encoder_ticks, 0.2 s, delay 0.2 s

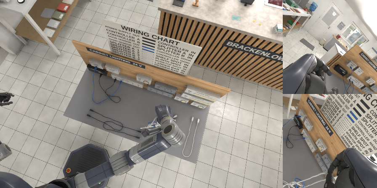R joints 45 103 -2 22 40 -107 -56, 558 -518 533, 0 0 -100, 88 47 0, 0, tips 17 38 107, 19 52 109, 7 45 63, -10 43 56, -22 42 51. L joints 91 31 -33 71 100 -94 1, 398 446 283, 34 -93 -14, -94 -34 0, 18, tips 15 -24 124, 15 -70 126, 6 -43 75, -10 -40 66, -22 -39 59. Torso joints 770. Base. Camera 372 -487 1402, 30 10 -95, 33 -94 0
2559,3215,2021,2295,2499,829,1416,0,17,38,107,19,52,109,7,45,63,-10,43,56,-22,42,51,3086,2395,1677,2852,3187,982,2065,18,15,-24,124,15,-70,126,6,-43,75,-10,-40,66,-22,-39,59,770,0,0,2048

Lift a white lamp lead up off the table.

2559,3211,2022,2302,2499,828,1417,0,18,44,104,20,46,105,6,45,63,-10,44,55,-22,42,51,3087,2393,1676,2852,3187,982,2062,18,15,-23,124,15,-70,125,6,-43,75,-10,-40,67,-21,-39,59,814,0,0,2048
